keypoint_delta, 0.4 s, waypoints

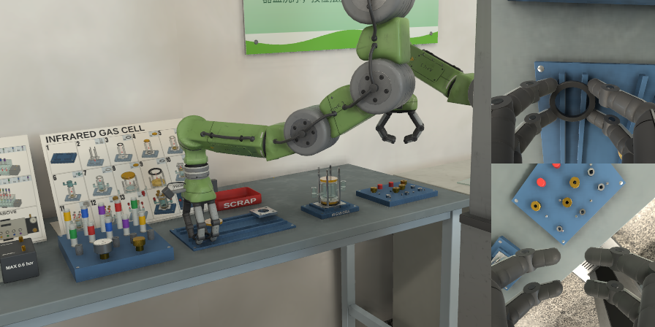R 424 287 1479, 0 100 0, 95 0 -30, 22, tips 19 -19 131, 18 19 131, -18 19 131, -18 -19 131. L -133 446 1238, 0 100 0, -46 0 89, 30, tips 19 22 146, 18 -24 146, -18 -25 146, -18 23 146. Base. Camera 467, -1 21 98, 100 5 0

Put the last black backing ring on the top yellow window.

R500500500504500498496500501t500500500i500500500m500501501r500500500 L502450501506501486496501514t500487496i500517494m500517495r500484495 B500500500
